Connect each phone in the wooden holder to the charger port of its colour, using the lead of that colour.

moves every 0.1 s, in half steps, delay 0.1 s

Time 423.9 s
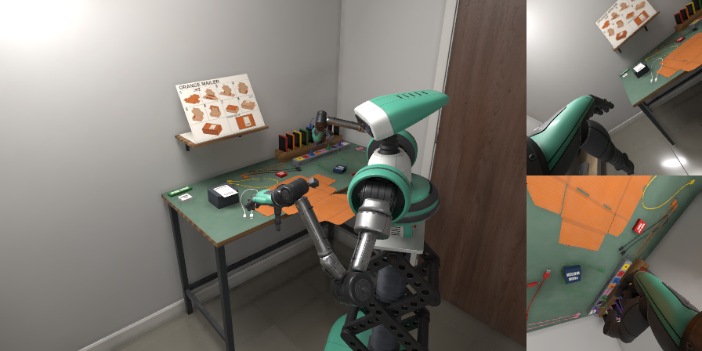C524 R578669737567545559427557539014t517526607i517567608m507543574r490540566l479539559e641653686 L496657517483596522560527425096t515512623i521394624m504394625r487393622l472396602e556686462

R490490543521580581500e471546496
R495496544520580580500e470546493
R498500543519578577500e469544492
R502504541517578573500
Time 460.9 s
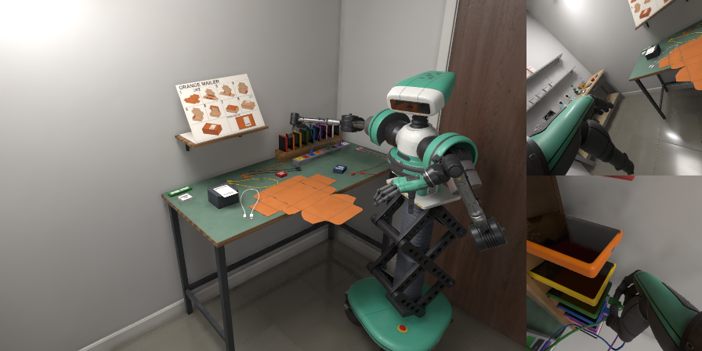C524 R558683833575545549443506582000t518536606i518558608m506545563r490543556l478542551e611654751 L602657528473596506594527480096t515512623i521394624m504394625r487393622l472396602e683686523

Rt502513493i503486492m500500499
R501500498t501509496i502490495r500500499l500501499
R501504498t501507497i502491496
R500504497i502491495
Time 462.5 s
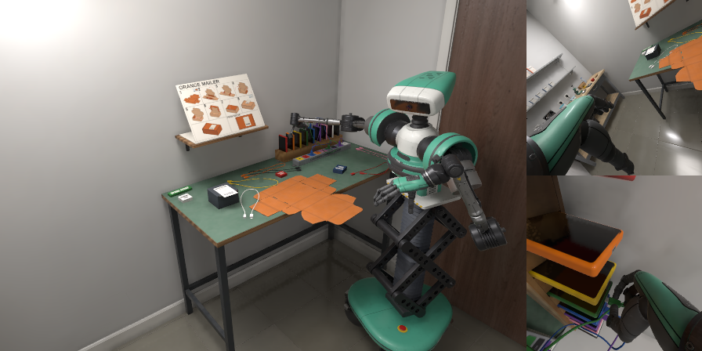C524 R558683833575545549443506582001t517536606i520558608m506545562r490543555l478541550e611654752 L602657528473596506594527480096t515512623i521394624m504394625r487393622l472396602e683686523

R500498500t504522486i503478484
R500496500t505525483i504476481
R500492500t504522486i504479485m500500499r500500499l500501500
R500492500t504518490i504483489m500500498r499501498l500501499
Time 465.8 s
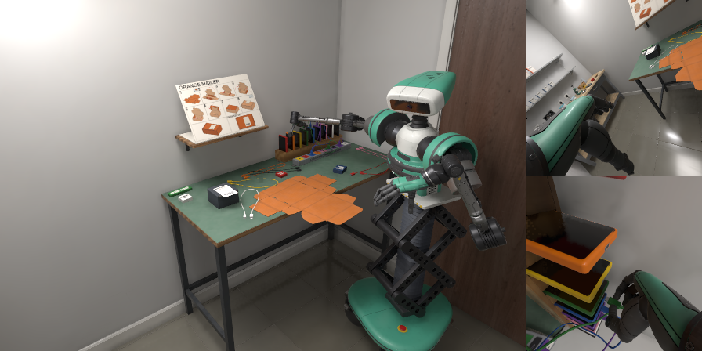C524 R558681833575543550442506581002t518535607i518559608m506544567r490542559l479540554e612652752 L602657528473596506594527480096t515512623i521394624m504394625r487393622l472396602e683686523

R500504500502490487500m500500497l500501498
R500502500501496496500i501495498r500501498
R500504500m500501498
R500506500
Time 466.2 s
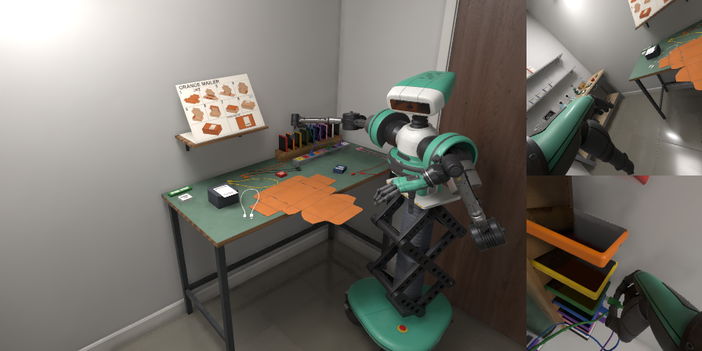C524 R558681834574537555438509578001t518535606i518558608m506544564r490543557l478541552e614651753 L602657528473596506594527480096t515512623i521394624m504394625r487393622l472396602e683686523

R500506500
R502504501
hold
R502502501
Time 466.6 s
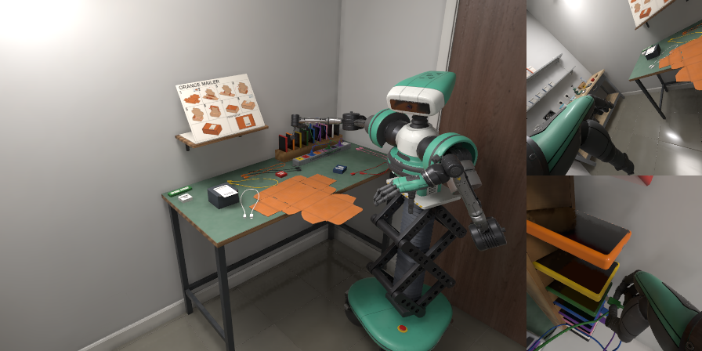C524 R558682834574538555438509578002t518535606i518559608m506545563r490543557l478541552e614652753 L602657528473596506594527480096t515512623i521394624m504394625r487393622l472396602e683686523

R498502499
R497500498
R498500499
R502500501t500505498r500500499l500501499
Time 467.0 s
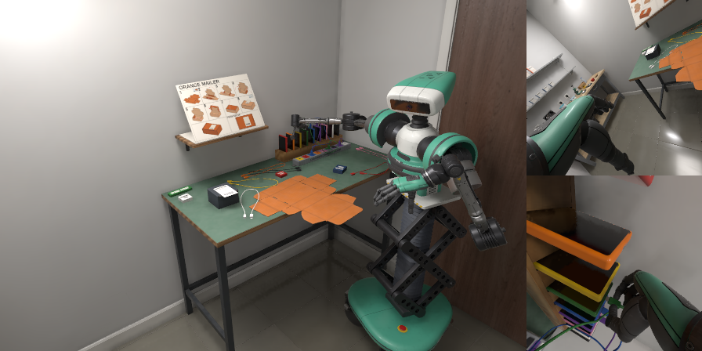C524 R558682833574538555438509578001t518535606i518559608m506545563r490543557l478541552e613652753 L602657528473596506594527480096t515512623i521394624m504394625r487393622l472396602e683686523

hold
hold
hold
hold
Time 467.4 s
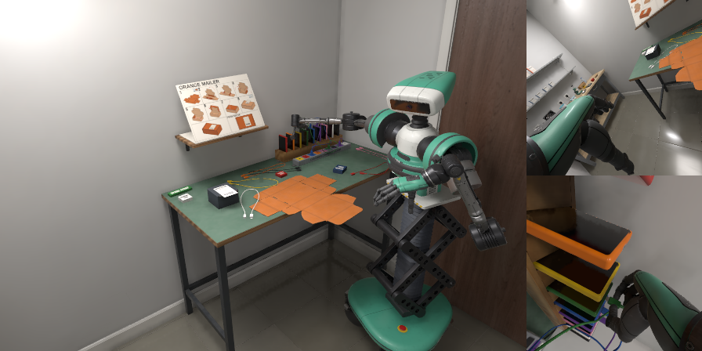C524 R558682834574538555438509578001t518535606i518559608m506545563r490543556l478542551e613652753 L602657528473596506594527480096t515512623i521394624m504394625r487393622l472396602e683686523

hold
R500498500t501506497i501493497
R500496500
R502496501
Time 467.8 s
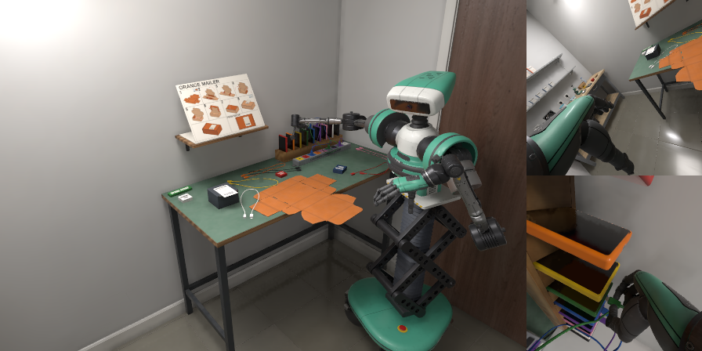C524 R558682834574538555438509578001t518535606i518558608m506545563r490543556l478542551e613652753 L602657528473596506594527480096t515512623i521394624m504394625r487393622l472396602e683686523

R502496504
R502500504t500507497
R502504501
R500504500
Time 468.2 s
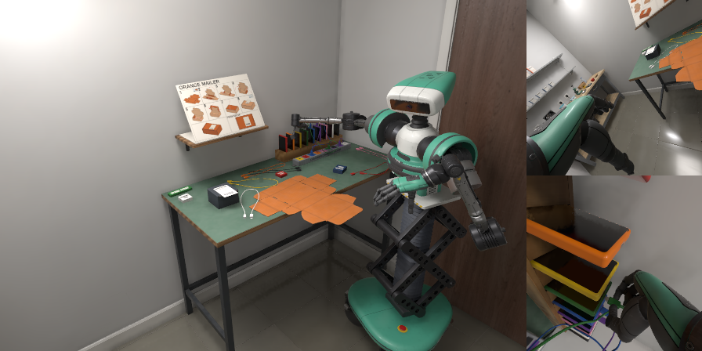C524 R558682834574538555438509578001t518535606i518558608m506545563r490543556l478542551e614652753 L602657528473596506594527480096t515512623i521394624m504394625r487393622l472396602e683686523

R500504500
hold
hold
Rt502509496i502492496
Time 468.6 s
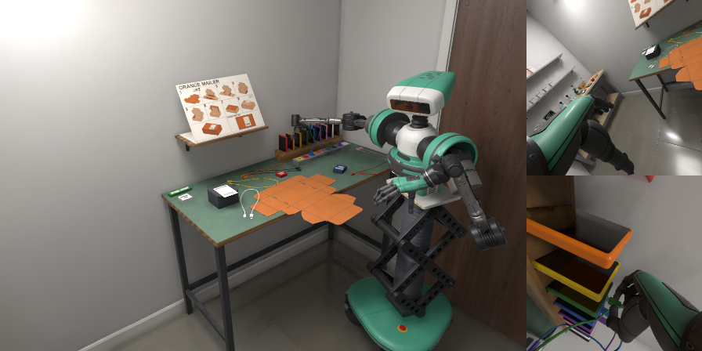C524 R558682834574538555438509578001t517535606i518558608m506545563r490543556l478542551e613652753 L602657528473596506594527480096t515512623i521394624m504394625r487393622l472396602e683686523

R498502499t502510495i502490495
Rt502511494i502489494
R500502500t502512493i502488493
Rt503514493i503487492
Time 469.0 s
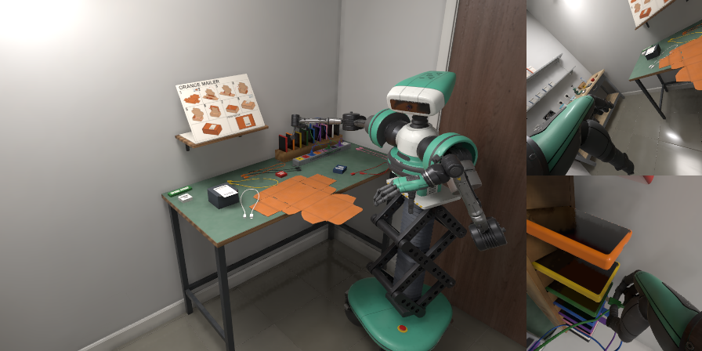C524 R558683834574538555438509578001t517536606i518558608m506545563r490543556l478542551e613652753 L602657528473596506594527480096t515512623i521394624m504394625r487393622l472396602e683686523

hold
hold
R500498500
R498496499502500501500
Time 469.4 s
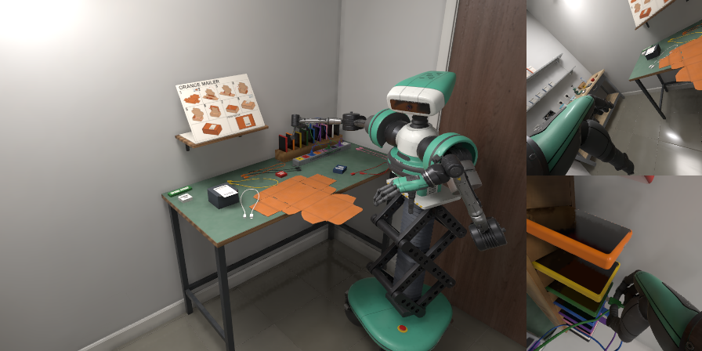C524 R558683834574538555438509578000t517536606i518558607m506545563r490543556l478542551e613652753 L602657528473596506594527480096t515512623i521394624m504394625r487393622l472396602e683686523

R498496496506500505500t502511494i502488494
R499498494510500507500t501507497i501492496m500500499
R499500494t501505498i501494497e509504502
R500502497e501514498
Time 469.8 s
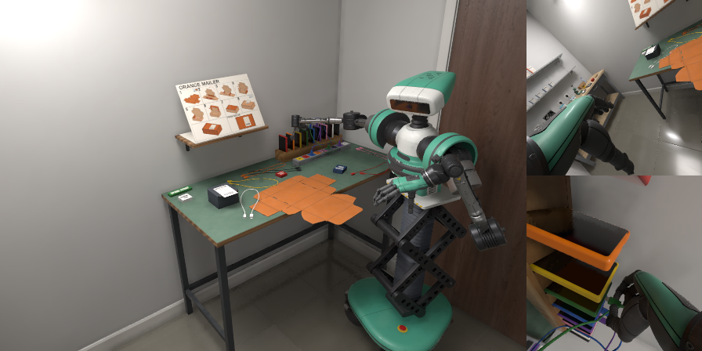C524 R558682833573538557437504578001t518536606i518558608m506545562r490543556l478542551e615651754 L602657528473596506594527480096t515512623i521394624m504394625r487393622l472396602e683686523

R500504500t501506497
hold
R502504501t501507497i501493497m500500501
Rt502509496i502492496
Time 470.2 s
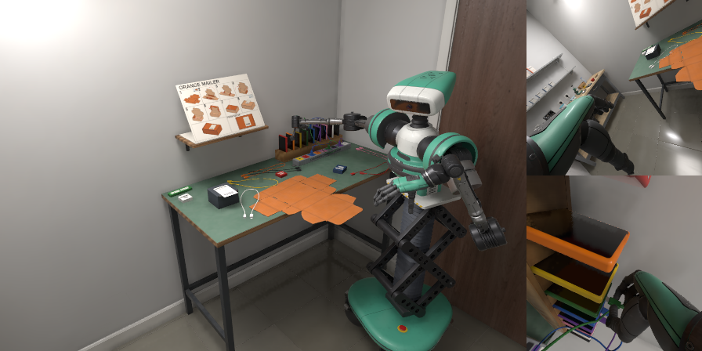C524 R558682833573538557438503578001t517535606i518558608m506545562r490543556l478542551e615652753 L602657528473596506594527480096t515512623i521394624m504394625r487393622l472396602e684686523

R499504502t502510495i502490495
R497504500t502512494i502489494
Rt502513494i502488493
Rt503514493i503487493
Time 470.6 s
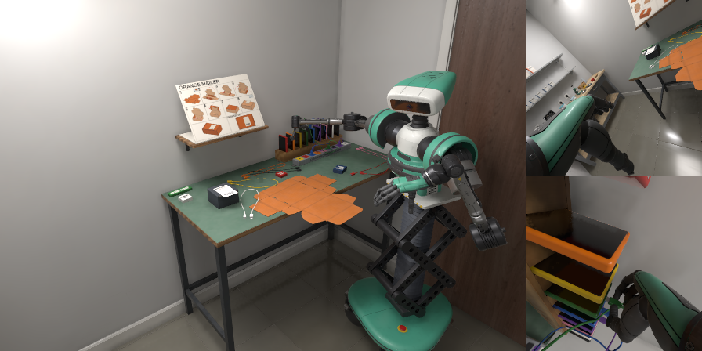C524 R558683833573538557438503578001t517536606i518558608m506545563r490543556l478542551e615653753 L602657528473596506594527480096t515512623i521394624m504394625r487393622l472396602e684686523

R502502501
hold
hold
hold
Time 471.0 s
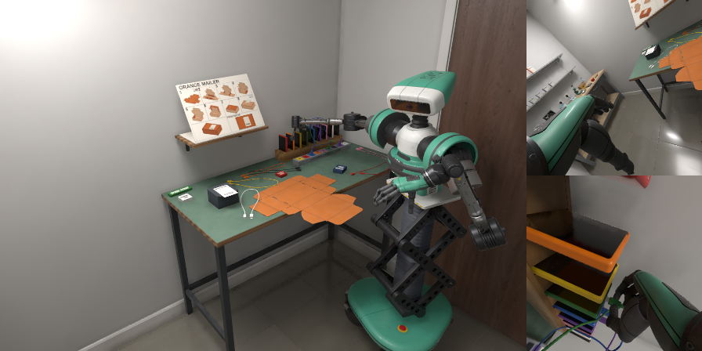C524 R558683833573538557438503578001t517536606i518557608m506545563r490543556l478542551e615652753 L602657528473596506594527480096t515512623i521394624m504394625r487393622l472396602e684686523

hold
R500500500
R500496500
R502496507498500499500
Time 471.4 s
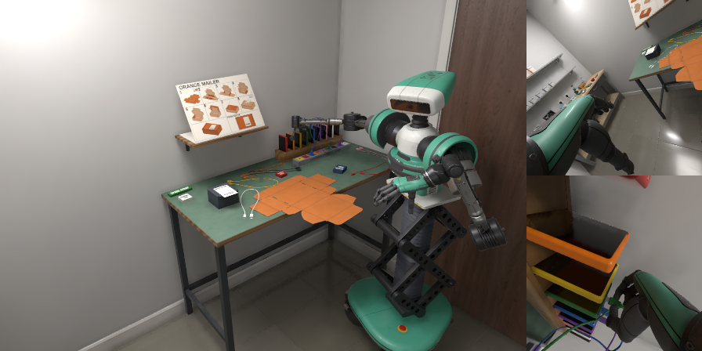C524 R558682833573538557437504578001t517536606i518557608m506545563r490543556l478542551e615652753 L602657528473596506594527480096t515512623i521394624m504394625r487393622l472396602e684686523

R506496512497500498500t502510495i502491495m500500499
R506500509t501506497i501494497
R500504503
R500506500
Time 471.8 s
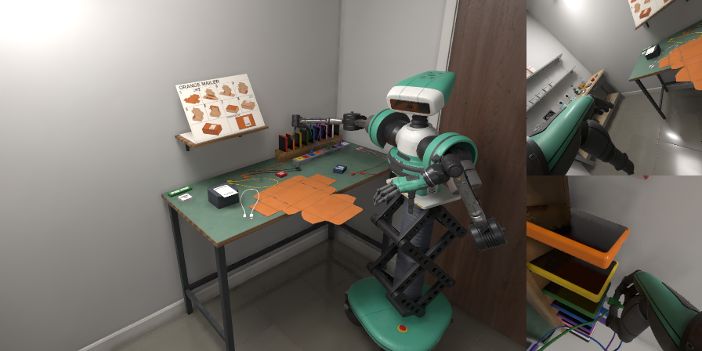C524 R559682835573538556438505578001t518535606i518558608m506545562r490543556l478542551e614652753 L602657528473596506594527480096t515512623i521394624m504394625r487393622l472396602e684686523

hold
Rt501508497
R500502500t502509496i502492495m500500501
Rt502510495i502491494
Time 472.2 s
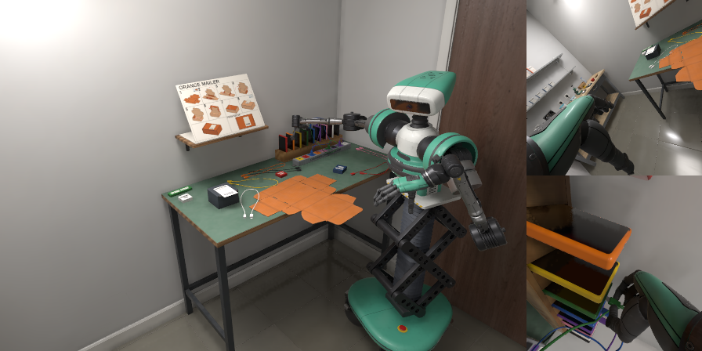C524 R559683835573538556438505578001t517535606i518558608m506545562r490543556l478542551e614652753 L602657528473596506594527480096t515512623i521394624m504394625r487393622l472396602e684686523

Rt502512495i502489494
Rt502513494i502488494
Rt502514493i502488493
hold
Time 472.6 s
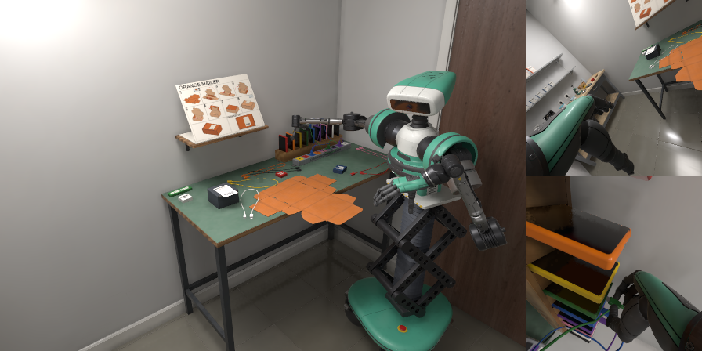C524 R558683834573538556438505578001t517536606i519558608m506545563r490543556l478542551e614652753 L602657528473596506594527480096t515512623i521394624m504394625r487393622l472396602e684686523

Ri502487492
Rt503513493
hold
Rt503512494i503488493
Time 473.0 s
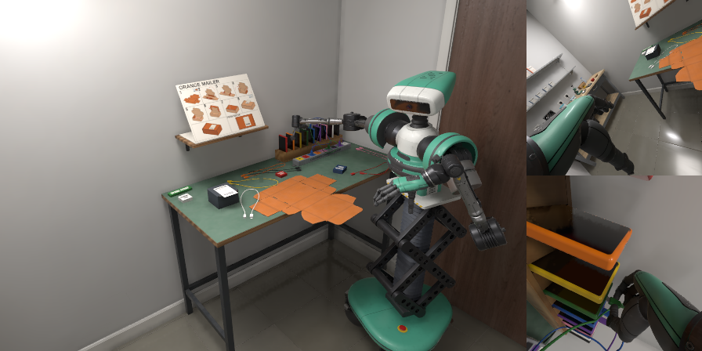C524 R559683834573538556438505578000t517536606i518558608m506545563r490543556l478542551e614652753 L602657528473596506594527480096t515512623i521394624m504394625r487393622l472396602e684686523

R498502499
R497502498t502511494
Rt503511495
R497508498
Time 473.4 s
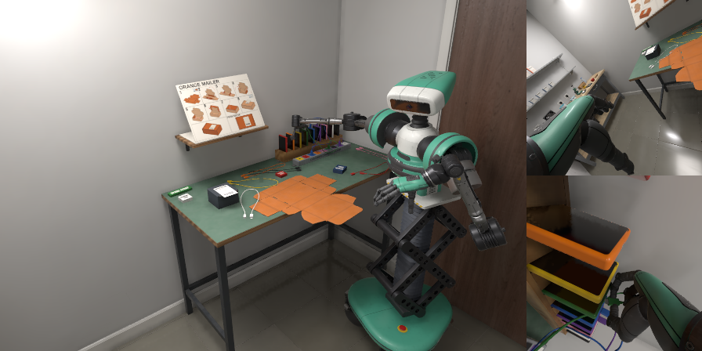C524 R558682834573538556438505578000t516536606i526556607m506545563r490543556l478542551e614652753 L602657528473596506594527480096t515512623i521394624m504394625r487393622l472396602e684686523

R497508498
hold
hold
Rt505511494
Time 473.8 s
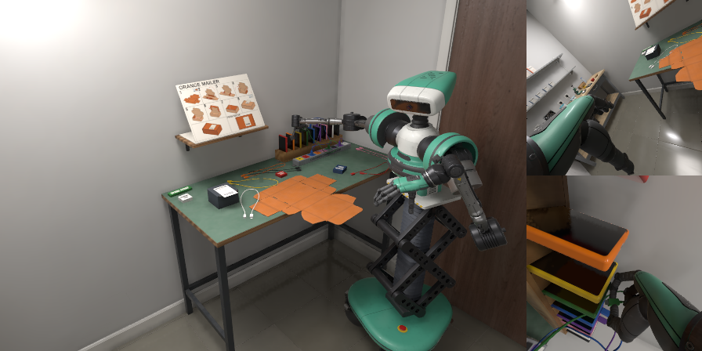C524 R558682834573538556438504578000t516536606i526556607m506545563r490543556l478542551e614653753 L602657528473596506594527480096t515512623i521394624m504394625r487393622l472396602e684686523

hold
Rt506510495i494491494
R498504499t505509495i494492495
R499496502t504508496i495493496
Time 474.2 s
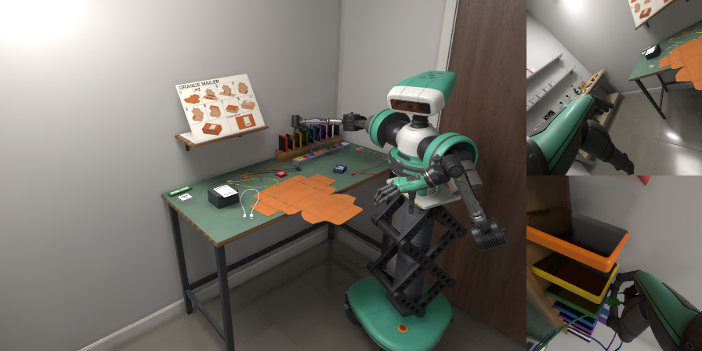C524 R558683834573538556438505578001t518535606i520557607m506545563r490543556l478542551e614653753 L602657528473596506594527480096t515512623i521394624m504394625r487393622l472396602e684686523

R499492502t503508496i499495497
R502490501t501506497i500496498
R500490500t499504498i500498499
R500492500t498503499m500499502r500500502l501499502
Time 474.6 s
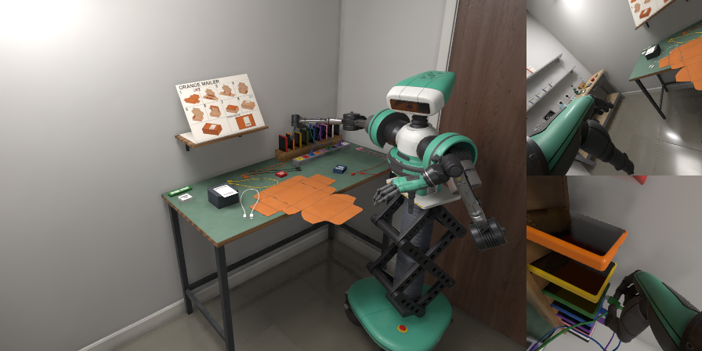C524 R558681834573538556438505578002t520535606i518558608m506545563r490543556l478542551e614652753 L602657528473596506594527480096t515512623i521394624m504394625r487393622l472396602e684686523

Ri500498499m500499503r500499503
Rm500499504r500499503l501499503
Rr500499502
hold
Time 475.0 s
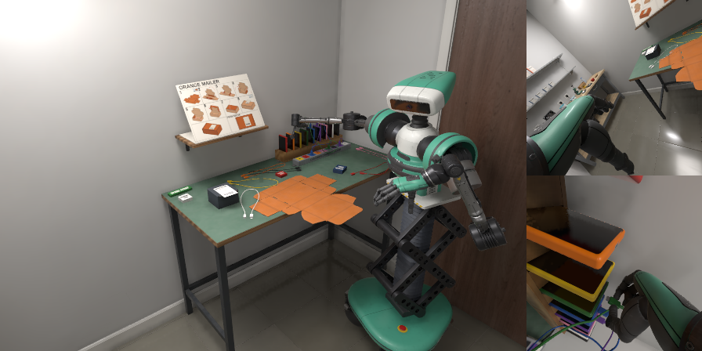C524 R558681834573538556438505578001t518535607i518559608m506544567r490542559l478541554e614652753 L602657528473596506594527480096t515512623i521394624m504394625r487393622l472396602e684686523

hold
hold
hold
R508500503
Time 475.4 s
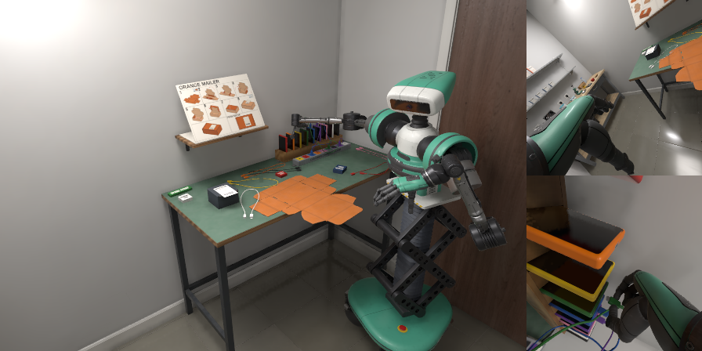C524 R558681834573538556438505578001t518535607i518559608m506544567r490542559l478541554e614652753 L602657528473596506594527480096t515512623i521394624m504394625r487393622l472396602e684686523

R512502507
R514504508t501503499i501496499
R511508506
R506512505
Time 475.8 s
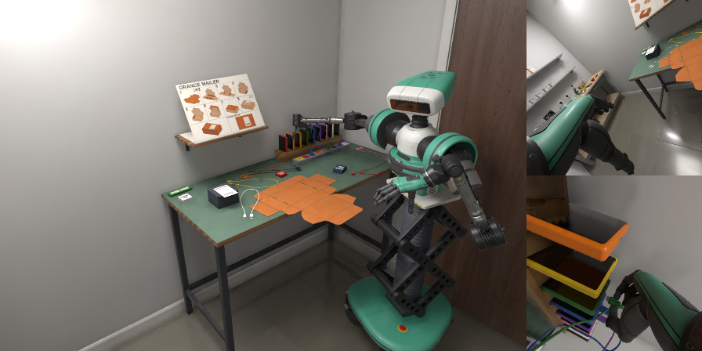C524 R560682835573538556437505578001t518535607i518559608m506544567r490542559l478541554e616652754 L602657528473596506594527480096t515512623i521394624m504394625r487393622l472396602e684686523

R502514501
R498508499
R495502496
R495498496e494488501
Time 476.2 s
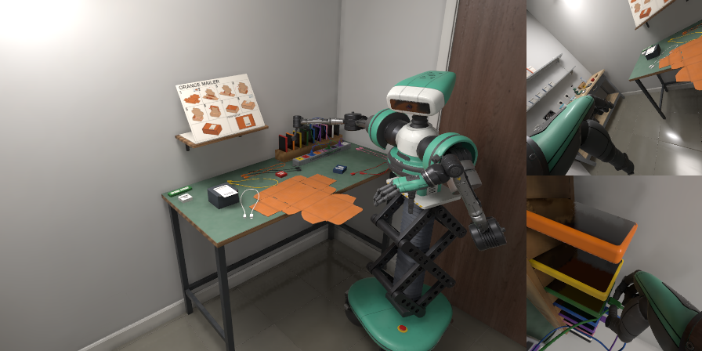C524 R560684835573538556438505578002t518534607i519559608m506544567r490542559l478541554e616652754 L602657528473596506594527480096t515512623i521394624m504394625r487393622l472396602e684686523

R495498496e498492499
R494498495e497500498
Re496498499
R498500496
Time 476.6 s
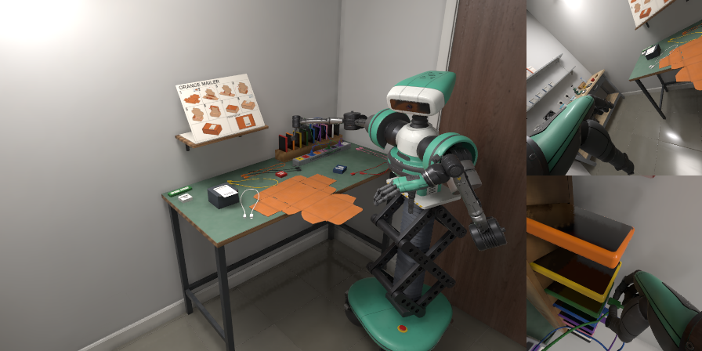C524 R559684834573538556438505578002t518534607i519559608m506544567r490542559l478541554e615651754 L602657528473596506594527480096t515512623i521394624m504394625r487393622l472396602e683686523

hold
hold
R500500500
hold
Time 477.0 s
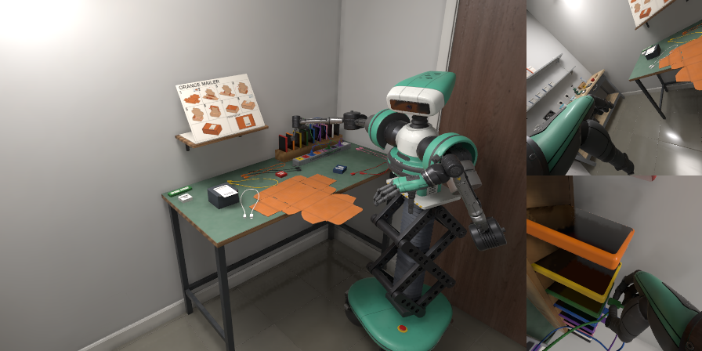C524 R559683834573538556438505578002t518534607i519559609m506544567r490542559l478541554e615651754 L602657528473596506594527480096t515512623i521394624m504394625r487393622l472396602e683686523

hold
R500498500t500505498i500496498
R500496500t501506497i501495497m500500498r500501499l500500499
R500492500m500500497r500501498l500501498
R501490498r500501497
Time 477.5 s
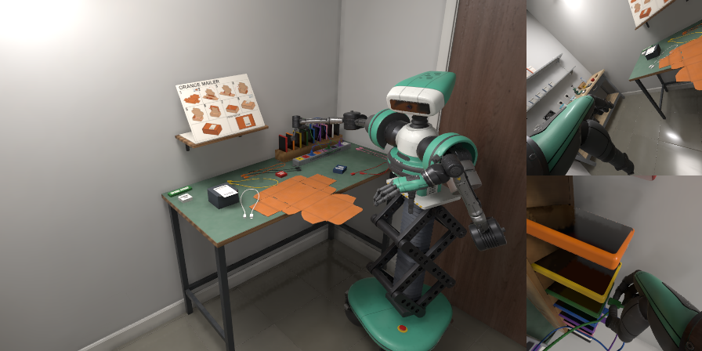C524 R559683834573538556438505578001t518535607i518558608m506544566r490542559l478541553e615651754 L602657528473596506594527480096t515512623i521394624m504394625r487393622l472396602e683686523

R501492498498500503500m500501498l500501498
R500494500496500505500m500501498
R498496499494500508500
R495498496493500510500
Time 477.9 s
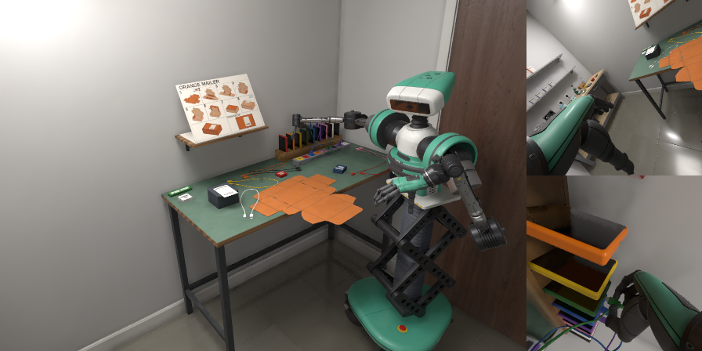C524 R559682834572541556437505578001t518535606i519558608m506545563r490543557l478542551e616651754 L602657528473596506594527480096t515512623i521394624m504394625r487393622l472396602e683686523

R494500495494500508500
R494500495495500506500
hold
hold
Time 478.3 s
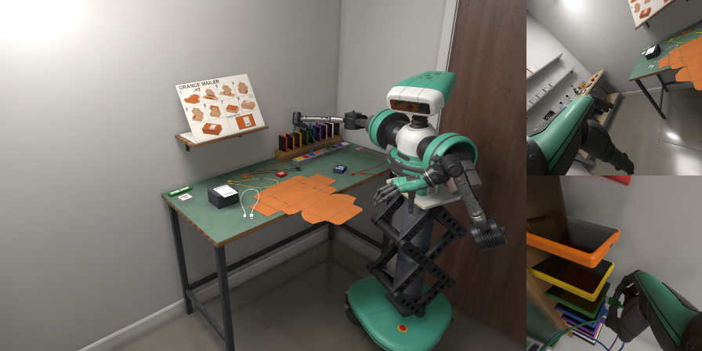C524 R558682833570547554437505578001t518535606i519558608m506545563r490543556l478542551e616651754 L602657528473596506594527480096t515512623i521394624m504394625r487393622l472396602e683686523

hold
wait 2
R500498500504500495500
R502498501508500489500
R503498502510500487500
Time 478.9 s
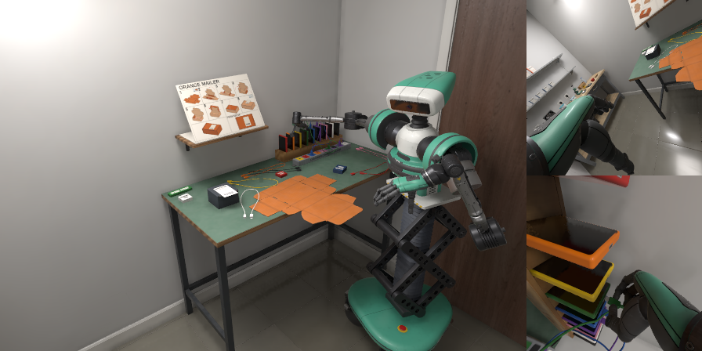C524 R558682833571545554437505578001t518535606i519558608m506545563r490543556l478542551e615650754 L602657528473596506594527480096t515512623i521394624m504394625r487393622l472396602e683686523

R503500502510500487500
Re494494498
hold
hold
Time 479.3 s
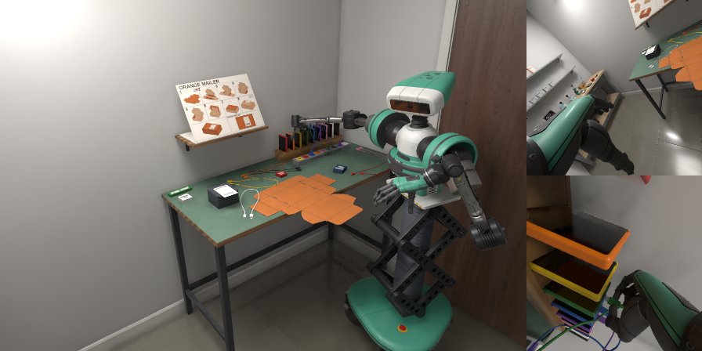C524 R558681834574536557438506578001t518535606i519558608m506545563r490543556l478542551e614649754 L602657528473596506594527480096t515512623i521394624m504394625r487393622l472396602e683686523

hold
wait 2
R502500501
R500502503
R500502503t500504498
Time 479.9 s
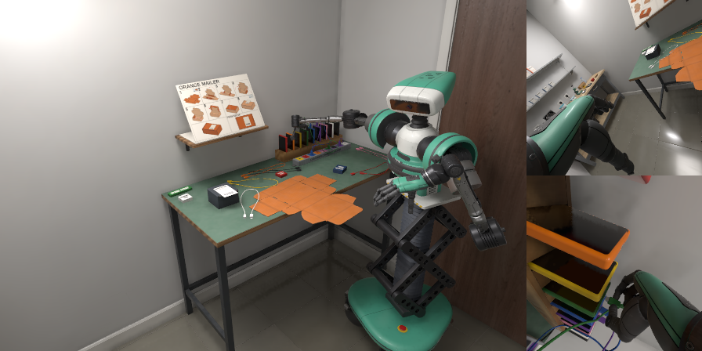C524 R558682834574537557438506578001t518535606i519558608m506545563r490543556l478542551e614649754 L602657528473596506594527480096t515512623i521394624m504394625r487393622l472396602e683686523

R500504500
R500504500
R500504500
R502504501m500500501
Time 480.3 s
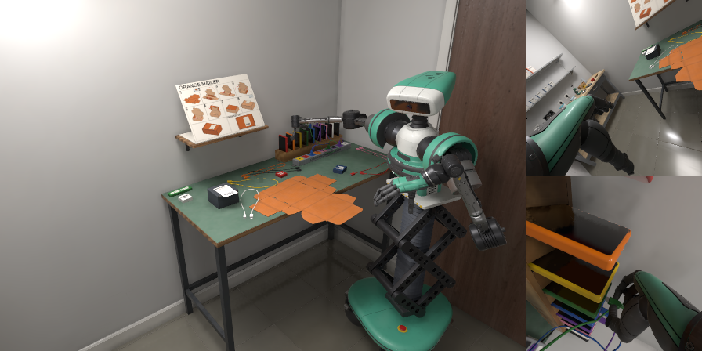C524 R558682834574537557438505578002t518535606i519558608m506545563r490543556l478542551e614650753 L602657528473596506594527480096t515512623i521394624m504394625r487393622l472396602e683686523

hold
R500502500
R498502499t501506498i501494497
Rt501507497i501493496m500500499
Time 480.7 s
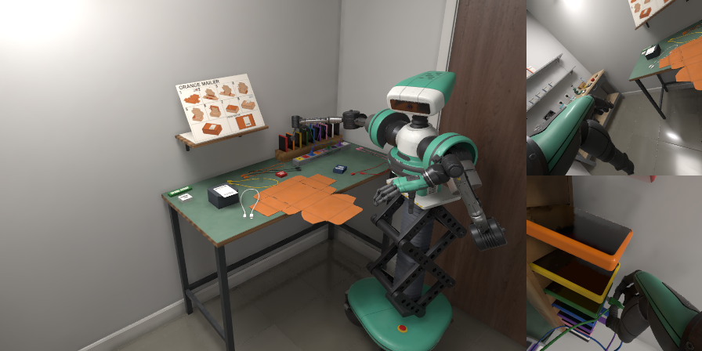C524 R558683834574537557438505578001t518535606i519558608m506545564r490543556l478542551e614650753 L602657528473596506594527480096t515512623i521394624m504394625r487393622l472396602e683686523

Rt501508497i501492496
Rt501509496i501491495
hold
R502502501r500501499
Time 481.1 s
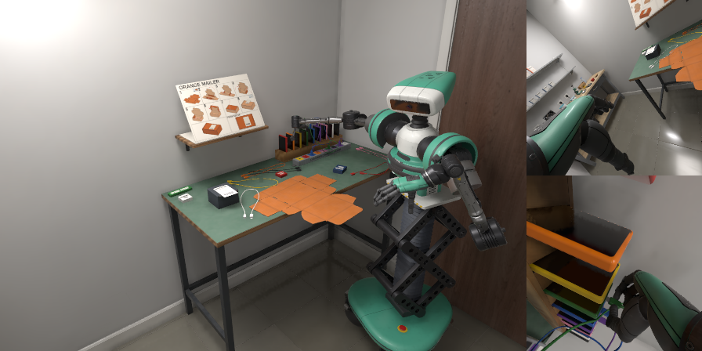C524 R558683834574537557438505578001t517535606i518558608m506545563r490543556l478542551e614650753 L602657528473596506594527480096t515512623i521394624m504394625r487393622l472396602e683686523

hold
hold
R498502499
hold
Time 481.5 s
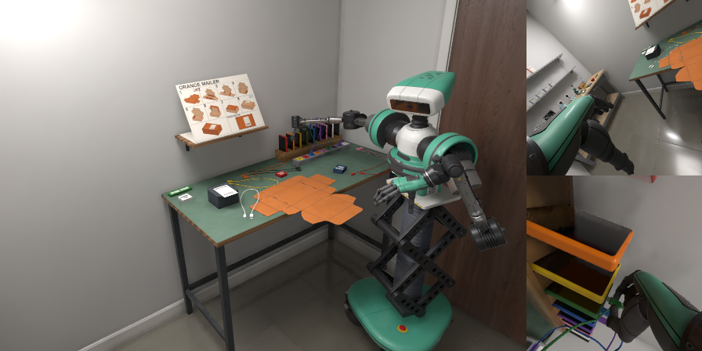C524 R558683834574537557438505578001t517536606i518558608m506545563r490543556l478542551e614650753 L602657528473596506594527480096t515512623i521394624m504394625r487393622l472396602e683686523

R498502499
R498502499
R498502496
Rt502508496i501492496
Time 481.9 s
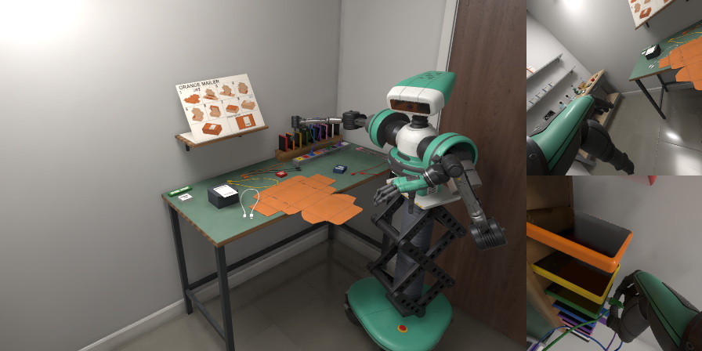C524 R558683834574537557438505578001t517536606i518558608m506545563r490544556l478542551e614650753 L602657528473596506594527480096t515512623i521394624m504394625r487393622l472396602e683686523

hold
hold
R489508492498490499500e510530500
R494506495500486500500e526554499
